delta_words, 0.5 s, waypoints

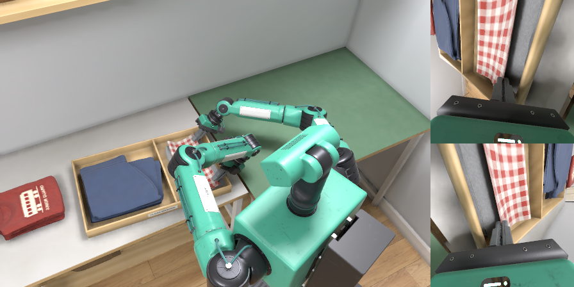R -55 1344 1157, -62 74 -25, -69 -67 -29, 3. L 38 1344 943, -62 75 -24, 70 67 27, 3. Base. Camera 2166, 2 76 64, 100 -3 0

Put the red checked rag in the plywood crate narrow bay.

R left 1 up 1 away 1 tipaway 0 open 11 L near 1 tipaway 0 open 11 B500500500
